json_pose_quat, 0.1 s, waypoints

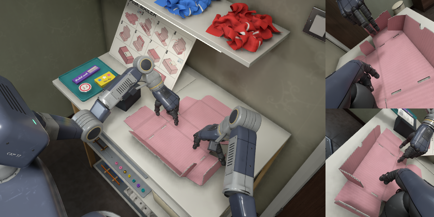R 545 -154 103, 0 -23 -97, 2 97 -23, 96, tips 15 -12 123, 23 106 124, 6 106 125, -10 40 66, -22 39 60. L 585 83 43, 2 -8 -100, -15 99 -8, 50, tips 15 -2 125, 15 -92 126, 6 -43 74, -10 -40 66, -21 -40 59. Base. Camera 47 -382 925, 48 44 -76, 71 -70 4
{"right": {"position": [0.545, -0.154, 0.103], "rotation": [0.001, 0.009, 0.993, -0.115], "gripper": 0.096, "thumb": [0.015, -0.012, 0.123], "index": [0.023, 0.106, 0.124], "middle": [0.006, 0.106, 0.125], "ring": [-0.010, 0.040, 0.066], "little": [-0.022, 0.039, 0.060]}, "left": {"position": [0.585, 0.083, 0.043], "rotation": [0.006, -0.076, 0.996, -0.040], "gripper": 0.050, "thumb": [0.015, -0.002, 0.125], "index": [0.015, -0.092, 0.126], "middle": [0.006, -0.043, 0.074], "ring": [-0.010, -0.040, 0.066], "little": [-0.021, -0.040, 0.059]}, "base": [0.000, 0.000, 0.000]}

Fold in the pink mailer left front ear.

{"right": {"position": [0.545, -0.140, 0.108], "rotation": [0.002, 0.006, 0.993, -0.118], "ring": [-0.010, 0.039, 0.065], "little": [-0.021, 0.039, 0.060]}, "left": {"position": [0.621, 0.105, 0.053], "rotation": [0.011, -0.114, 0.989, -0.092], "gripper": 0.051, "thumb": [0.015, -0.001, 0.125], "index": [0.014, -0.092, 0.126], "middle": [0.006, -0.043, 0.075]}}
